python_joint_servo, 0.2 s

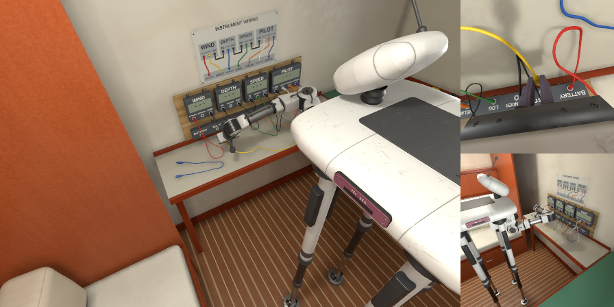R joints 29 100 -95 117 59 -81 93, 758 214 879, 61 0 -79, -1 100 -1, 12. Torso joints 565. Base. Camera -185 524 1705, 69 -24 -68, -42 -90 -11
arm.servo_j([0.502, 1.748, -1.655, 2.038, 1.024, -1.418, 1.616])
arm.gripper.move(0.012)
torso.move(0.565)
base.move(0.000, 0.000, 0.000)

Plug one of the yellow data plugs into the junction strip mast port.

arm.servo_j([0.490, 1.736, -1.667, 1.890, 1.031, -1.343, 1.503])
arm.gripper.move(0.000)
torso.move(0.563)
